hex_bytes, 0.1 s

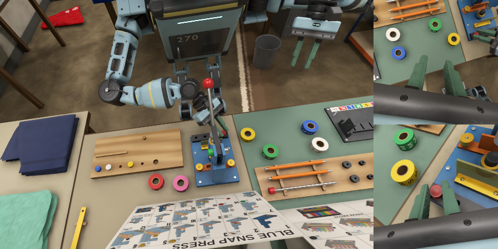R 78 683 391, 56 63 -54, -70 2 -71, 20. L 312 451 488, -19 85 -49, -93 0 37, 28. Base. Camera 734, -8 84 53, 100 9 0

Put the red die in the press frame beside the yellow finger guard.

8008008007FE8087FDADB800800800800800800BE3800800800
